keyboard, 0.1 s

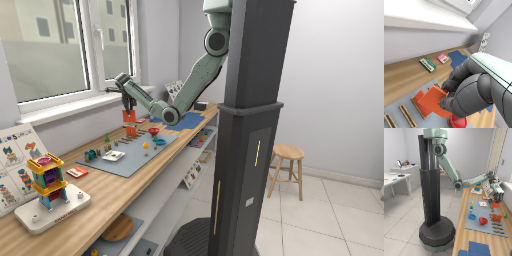R -394 380 1290, 0 99 12, -4 -12 99, 0, tips 20 47 148, 31 64 150, 8 65 149, -14 51 68. Base. Camera 595, 1 35 94, 100 -4 0

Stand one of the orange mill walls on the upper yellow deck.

> a4 r7 s19 q4
